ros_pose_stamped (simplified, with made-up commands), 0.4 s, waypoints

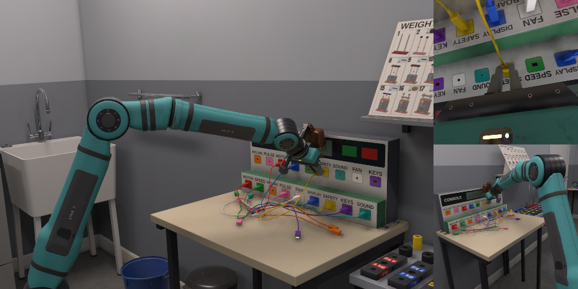R 986 -111 146, 71 21 -67, -28 96 0, 15. Camera 67 -1405 531, 38 91 -18, 92 -39 -4
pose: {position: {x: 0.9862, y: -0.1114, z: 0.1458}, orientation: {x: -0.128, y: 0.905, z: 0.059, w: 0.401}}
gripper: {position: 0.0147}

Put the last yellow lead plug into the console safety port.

pose: {position: {x: 1.0042, y: -0.1065, z: 0.1435}, orientation: {x: -0.129, y: 0.900, z: 0.058, w: 0.412}}
gripper: {position: 0.0000}
